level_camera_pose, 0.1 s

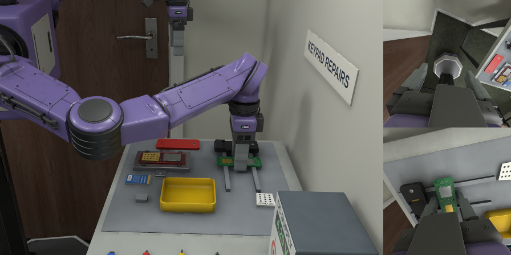R 121 462 771, 0 100 0, -1 0 -100, 52. L -40 286 1123, 0 100 0, 14 0 -99, 94. Camera 481, 1 44 90, 100 -2 0
R530615443500600500499500400052 L490571531500600500514500401094

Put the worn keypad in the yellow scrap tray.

R530614443
